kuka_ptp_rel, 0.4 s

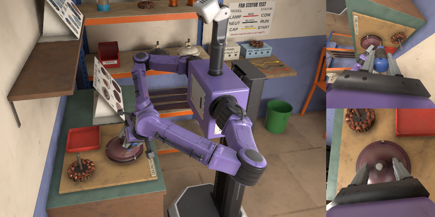R joints 93 29 74 117 26 85 64, 491 -21 98, 55 9 -83, 16 -99 0, 66. L joints 111 81 87 118 92 84 108, 465 237 288, 25 -53 -81, 97 14 21, 33. Torso joints 735. Base. Camera 510 1072 988, -17 -82 -55, -98 21 -1

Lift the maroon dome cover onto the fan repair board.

R: PTP_REL {A1 -0.03, A2 0.10, A3 -0.03, A4 -0.03, A5 0.04, A6 -0.10, A7 -0.05}
R: GRIP(26.3)
L: PTP_REL {A1 -0.01, A2 -0.08, A3 -0.01, A4 -0.05, A5 -0.01, A6 -0.01, A7 0.03}
L: GRIP(0.0)
